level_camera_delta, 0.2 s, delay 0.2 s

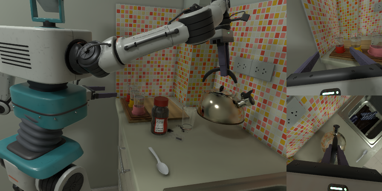R 339 137 751, 19 97 -17, -66 0 -75, 21. L -188 338 1064, 76 13 63, 64 1 -77, 128. Base. Camera 437, 2 32 95, 100 -5 0

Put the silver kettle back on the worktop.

R502520480500534500479 L499500500 B500500500
